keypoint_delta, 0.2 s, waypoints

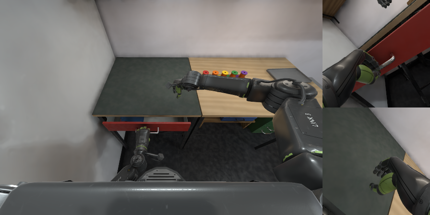R 96 521 476, 0 100 0, -24 0 97, 29, tips 15 25 124, 21 69 125, 4 69 125, -13 70 122, -28 72 109. L -87 684 288, 0 84 54, -1 54 -84, 0, tips 16 -41 122, 22 -54 124, 4 -54 124, -12 -57 121, -27 -58 109. Base. Head 0 54. Camera 1416, 0 81 58, 100 0 0

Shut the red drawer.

R500500501501501495499501504t500500500i500499500m500499500l500500500 L500496501502500502501500502t504474487i499511495m500501500r500503499l500502499 B504500500
